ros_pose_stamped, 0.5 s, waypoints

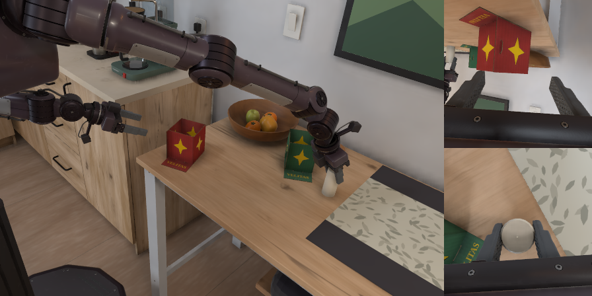R 599 -662 890, 37 -24 -90, -55 -84 0, 39. L 382 -87 937, 76 -52 -40, 56 83 0, 88. Base. Camera -316 -830 1515, 71 44 -55, 56 -82 7
right_pose: {position: {x: 0.5986, y: -0.6619, z: 0.8902}, orientation: {x: 0.933, y: -0.279, z: 0.217, w: 0.064}}
right_gripper: {position: 0.0391}
left_pose: {position: {x: 0.3817, y: -0.0867, z: 0.9369}, orientation: {x: 0.246, y: 0.799, z: -0.164, w: 0.524}}
left_gripper: {position: 0.0882}
base: {forward: 0.0000, left: 0.0000, turn_left: 0.000}

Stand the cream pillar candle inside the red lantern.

right_pose: {position: {x: 0.5703, y: -0.5483, z: 1.0135}, orientation: {x: 0.933, y: -0.279, z: 0.217, w: 0.065}}
right_gripper: {position: 0.0294}
left_pose: {position: {x: 0.3816, y: -0.0862, z: 0.9369}, orientation: {x: 0.246, y: 0.799, z: -0.164, w: 0.523}}
base: {forward: -0.0001, left: 0.0001, turn_left: 0.000}
